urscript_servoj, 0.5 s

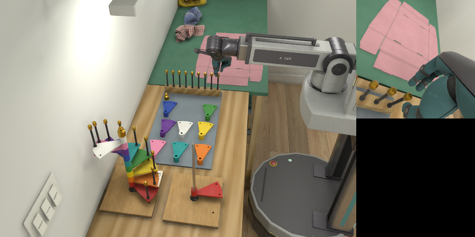R joints -8 93 15 -34 -103 103, 536 -40 975, 1 3 -100, -18 -98 -3, 29, tips 15 26 122, 24 69 123, 6 70 123, -9 32 78, -18 32 70. Torso joints 648. Base. Camera 290 1380 1966, 23 -71 -67, -96 -27 -4
servoj([-0.1343, 1.6315, 0.015, -0.6020, -1.7971, 1.7971])
rq_move(177)
set_thumb([0.015, 0.026, 0.122])
set_index([0.024, 0.069, 0.123])
set_middle([0.006, 0.070, 0.123])
set_ring([-0.009, 0.032, 0.078])
set_little([-0.018, 0.032, 0.070])
set_torso([0.648])
set_base([0.000, 0.000, 0.0000])

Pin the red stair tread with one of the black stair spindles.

servoj([-0.1354, 1.6052, 0.015, -0.5983, -1.7754, 1.8128])
rq_move(213)
set_thumb([0.015, 0.033, 0.121])
set_index([0.023, 0.063, 0.123])
set_middle([0.006, 0.063, 0.123])
set_ring([-0.009, 0.031, 0.077])
set_little([-0.018, 0.033, 0.070])
set_base([0.000, 0.000, 0.0001])
